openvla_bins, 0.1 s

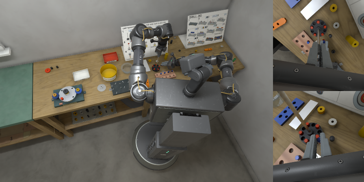R 247 -253 1483, -70 -3 71, 48 -76 44, 11. L 196 -311 1370, -4 48 88, 57 -71 41, 7. Base. Camera 1244, 4 -48 -88

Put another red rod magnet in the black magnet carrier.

120 124 131 128 128 128 20 128 128 128 128 128 128 0 128 128 128
